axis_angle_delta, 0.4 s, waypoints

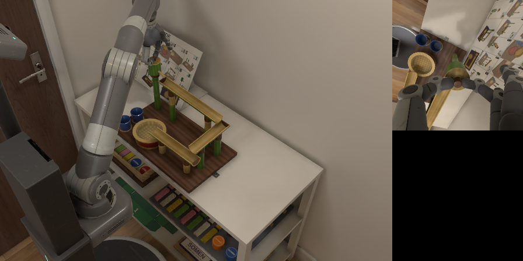R 616 321 305, 6 2 -100, 92 39 6, 13, tips 0 -19 157, 30 102 173, 0 17 160, -30 102 173. Base. Camera -287 -853 1371, 49 50 -71, 71 -70 0

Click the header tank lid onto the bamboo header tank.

position: 0.0 0.0 -1.3; rotation: -0.52 0.79 -0.31 0.1; gripper: 0.0; thumb: 0.0 0.5 -0.2; index: 0.0 -0.4 0.2; middle: 0.0 -0.9 -0.4; ring: 0.0 -0.5 0.2
base: 0.0 0.0 0.0
